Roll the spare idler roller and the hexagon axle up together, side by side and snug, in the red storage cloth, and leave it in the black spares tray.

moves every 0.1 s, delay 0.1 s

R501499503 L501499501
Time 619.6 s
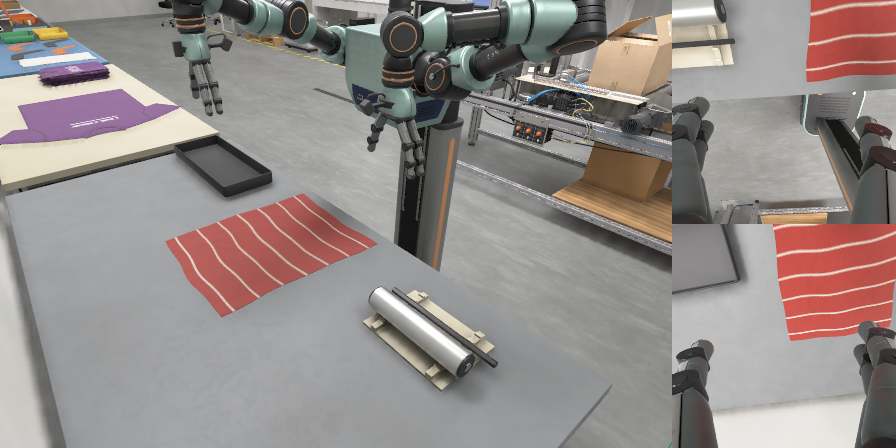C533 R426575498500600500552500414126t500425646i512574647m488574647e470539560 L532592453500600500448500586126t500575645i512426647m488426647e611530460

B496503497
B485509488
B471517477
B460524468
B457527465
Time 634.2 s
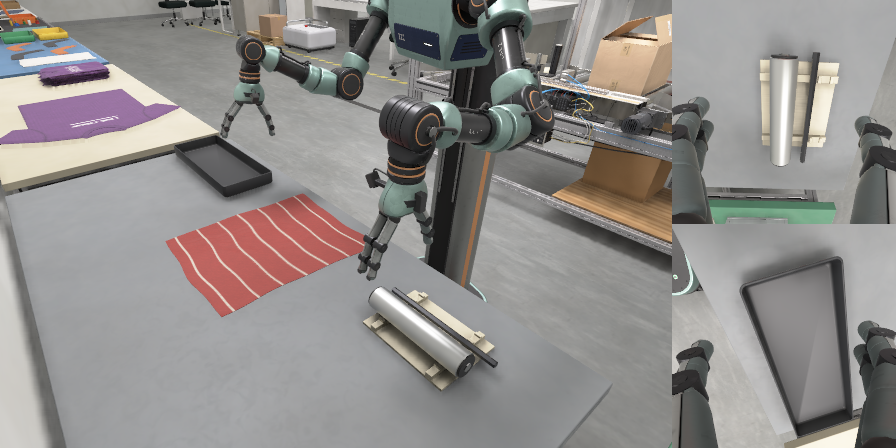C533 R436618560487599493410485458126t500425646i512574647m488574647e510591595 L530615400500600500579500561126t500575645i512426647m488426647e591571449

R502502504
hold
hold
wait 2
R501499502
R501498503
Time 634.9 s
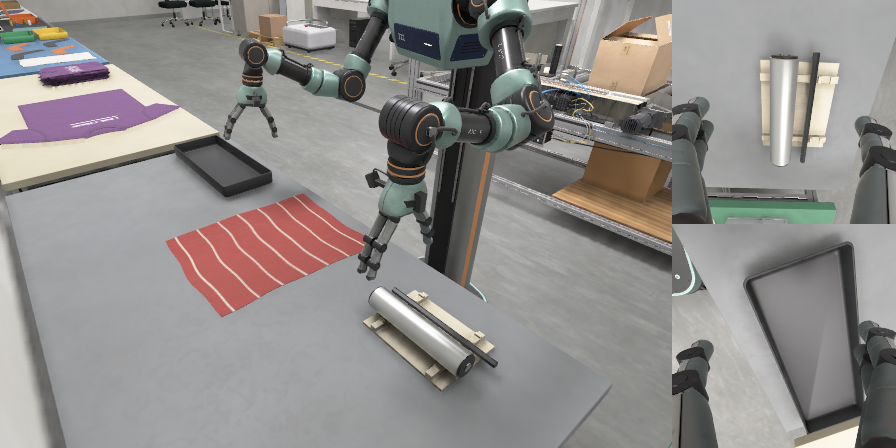C533 R437620563487599495409486461126t500425646i512574647m488574647e511592596 L530615400500600500579500561126t500575645i512426647m488426647e591571449

hold
hold
hold
R501508501500500498500t500508500i500492500m500492500 L501507502t500492500i500509500m500509500
R501516501501500496500t500512500i500488500m500488500 L501515502t500488500i500512500m500512500
R500519501502500496500t500511500i500489500m500489500 L500519502499500500500t500489500i500511500m500511500
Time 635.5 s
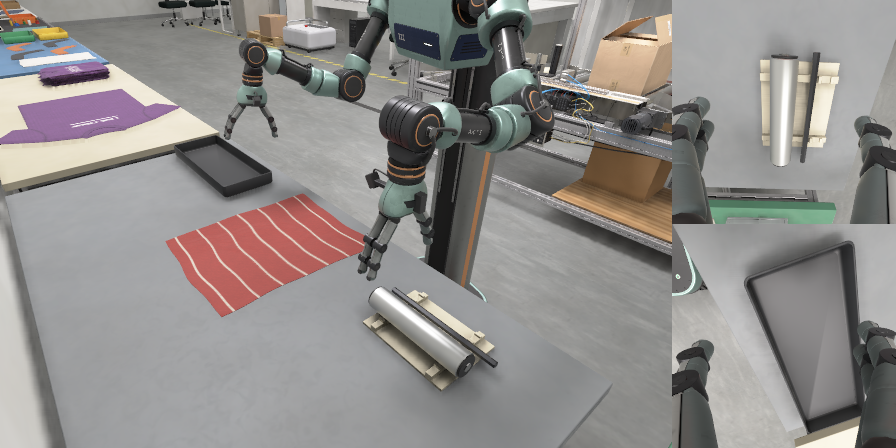C533 R437622563489599495409488461122t500430646i512569647m488569647e511593597 L530617400500600501579500561122t500570646i512432647m488432647e591572450

R500518501501500496500t500508499i500490499m500490499 L500518501t500491499i500511499m500511499
R501518501501501496500t500507500i500489500m500489500 L501519501t500493500i500511500m500511500
R500517501501501496500t500506500i500489500m500489500 L501517502t500494500i500511500m500511500
R500510501t500506500i500488500m500488500 L501510502t500494500i500512500m500512500
Rt500507500i500489500m500489500 Lt500493500i500512500m500512500
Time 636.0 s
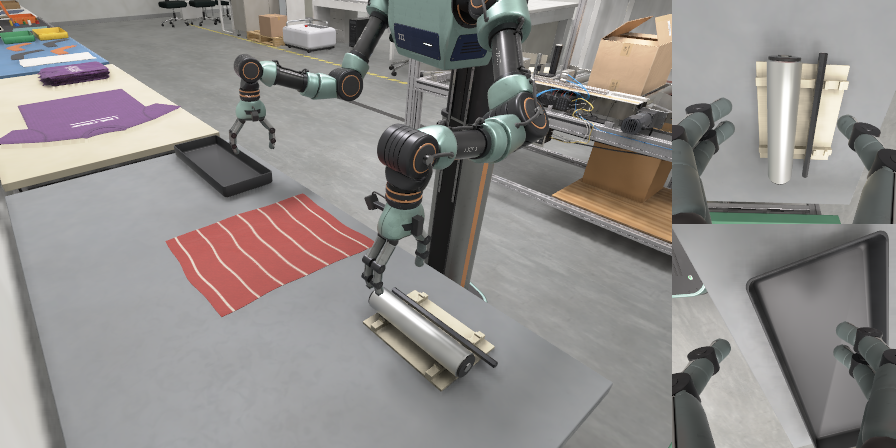C533 R437632563497600498408496462091t500443646i512551647m488551647e509592598 L530627401500600500579500561091t500557646i512449647m488449647e591575452

Rt500508500i500489500m500489500 Lt500492500i500505500m500505500
Rt500508500i500488500m500488500 Lt500492500i500505500m500505500
Rt500509500i500488500m500488500 Lt500491500
Rt500509500i500495500m500495500 L500499501t500502500i500501500m500501500
Rt500509500i500496500m500496500 Lt500496500i500507500m500507500
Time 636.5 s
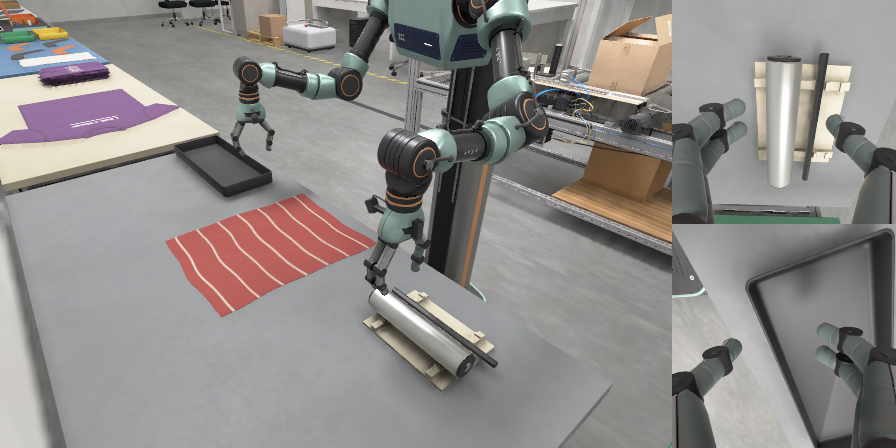C533 R437632563497600498408496462065t500454646i512535647m488535647e509592598 L530627400500600500579500561071t500546646i512458647m488458647e591575452

Rt500511500 Lt500500499i500501500m500501500
Rt500504499i500494499m500494499 Lt500496500
Rt500503500i500498500m500498500 L506503494t500497500i500501500m500501500
Rt500506499i500495499m500495499 L515511483500499500500t500489499i500508499m500508499
Rt500515497i500491498m500491498 L520517477t500498500i500499500m500499500
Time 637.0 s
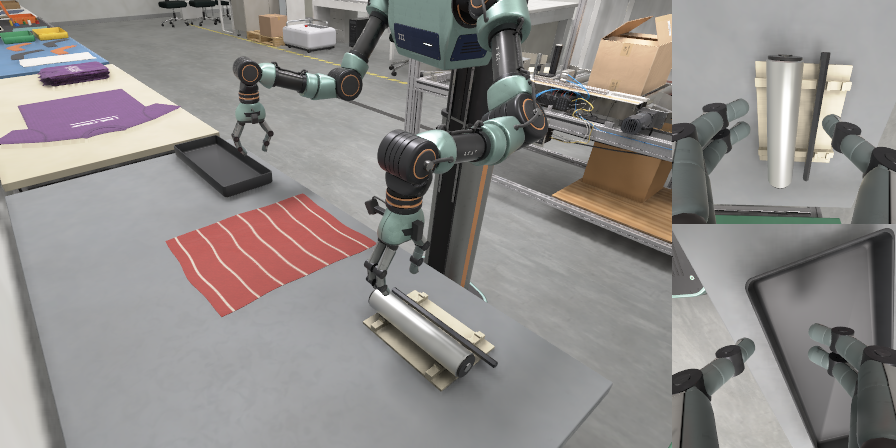C533 R437632563497600498408496462048t500465646i512530647m488530647e509592598 L532629398500600500579500561064t500543646i512462647m488462647e591575452

Rt500503500i500499500m500499500 L520521477
Rt500497501i500505501m500505501 L515520483
L508517491
L504516497
L502515500
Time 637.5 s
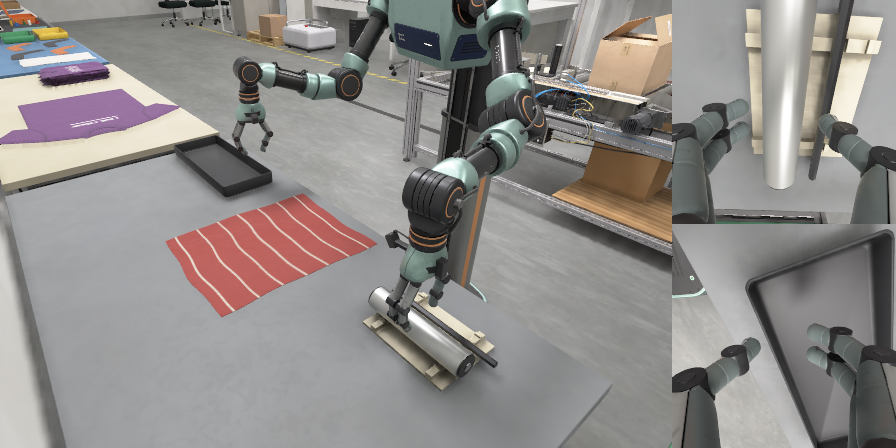C533 R437632563497600498408496462045t500469646i512530647m488530647e509592598 L539640388500600500579500562064t500541646i512460647m488460647e588574451

L501515501
L500516502
L501511502
L501504502
hold
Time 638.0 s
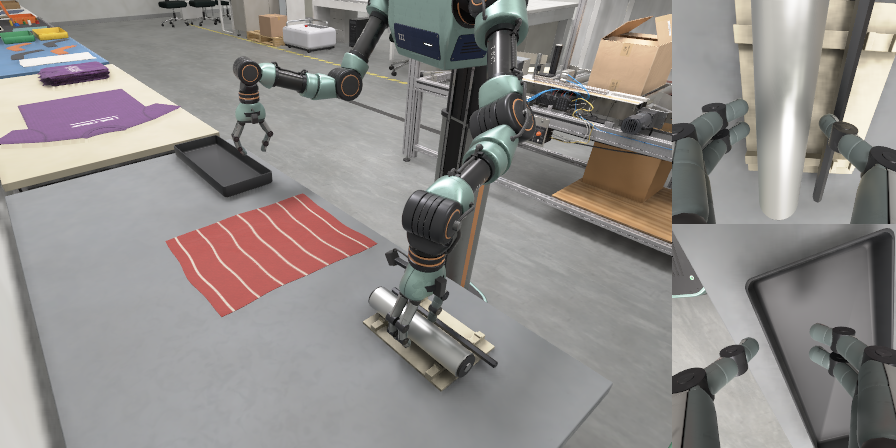C533 R437632563497600498408496462046t500468646i512531647m488531647e509592598 L539648388500600500579500562064t500541646i512460647m488460647e585575453

hold
Lt500499500i500501500m500501500
L501499501t500491500i500509500m500509500
Lt500488500i500512500m500512500
Lt500488500i500512500m500512500
Lt500498500i500501500m500501500
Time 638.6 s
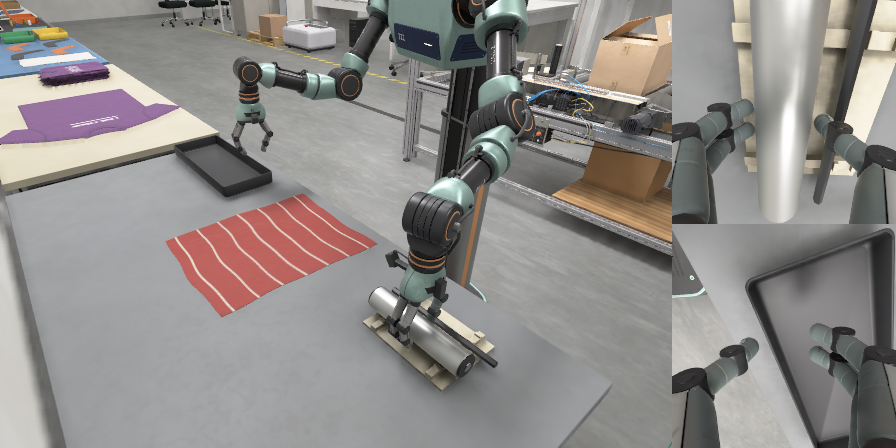C533 R437632563497600498408496462046t500468646i512531647m488531647e509592598 L539648388500600500579500562050t500534646i512467647m488467647e585575453

Lt500492498i500505499m500505499
Lt500481494i500514496m500514496
Lt500472489i500522493m500522493
Lt500474490
Lt500473490i500523494m500523494
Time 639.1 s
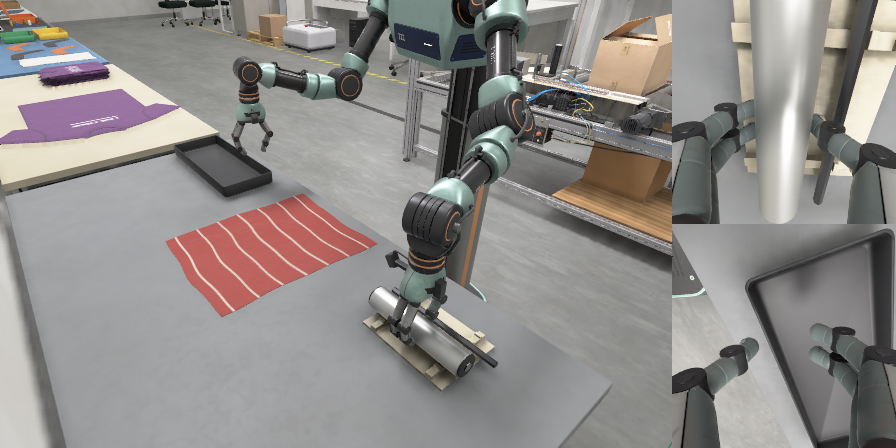C533 R437632563497600498408496462046t500468646i512531647m488531647e509592598 L539649388500600500579500562041t500529645i512471646m488471646e585575453

L500496501
L500486502
L499476503
L495473509
L487474518
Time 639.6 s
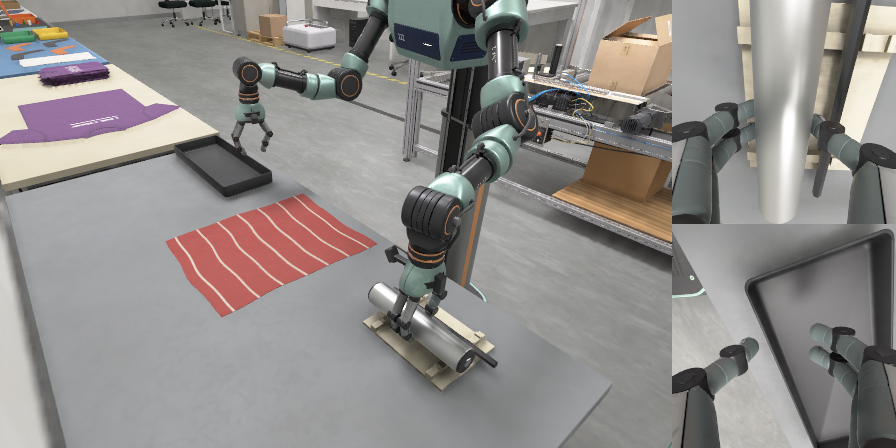C533 R437632563497600498408496462046t500468646i512531647m488531647e509592598 L539644388500600500579500561041t500529645i512471647m488471647e587575452

L477484530
L468493538
L464499543
L464498543
L465498543
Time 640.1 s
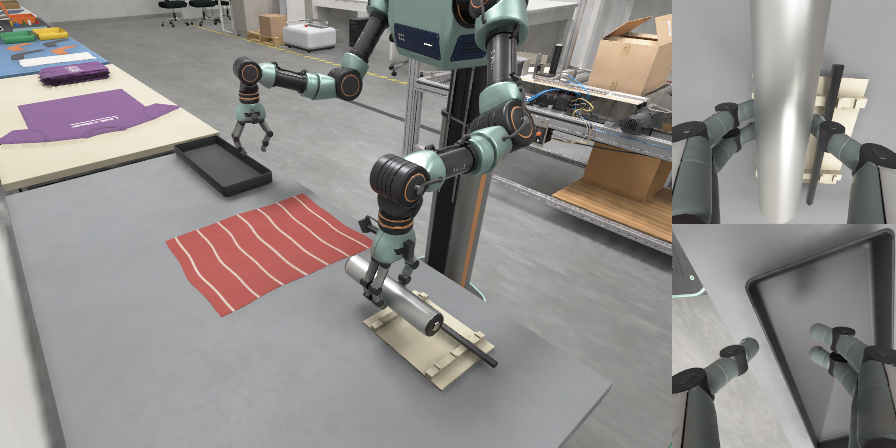C533 R437632563497600498408496462046t500468646i512531647m488531647e509592598 L526639404500600500579500561041t500529645i512471647m488471647e586580457

L466498542
L466498542
L466498542
L465498541
L465498541
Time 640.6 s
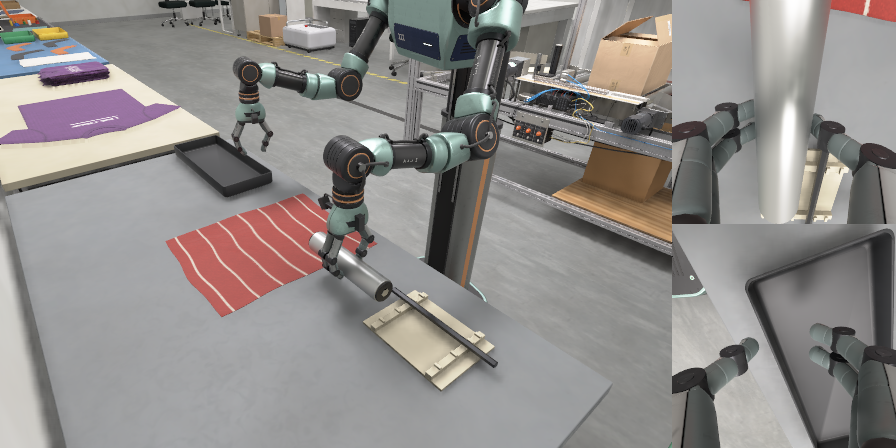C533 R437632563497600498408496462046t500468646i512531647m488531647e509592598 L506639426500600500579500562041t500529645i512471647m488471647e573589469

L465498542
L467498542
L466498543
L466499542
L465498542500501501500
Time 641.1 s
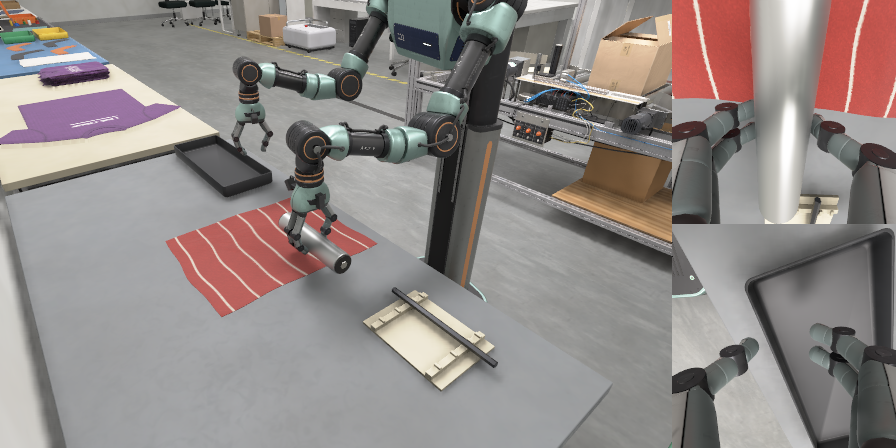C533 R437632563497600498408496462046t500468646i512531647m488531647e509592598 L485640450500600500579500562041t500529645i512471647m488471647e554591488

L467499541
L469501540
L473505536
L479510529
L485514522
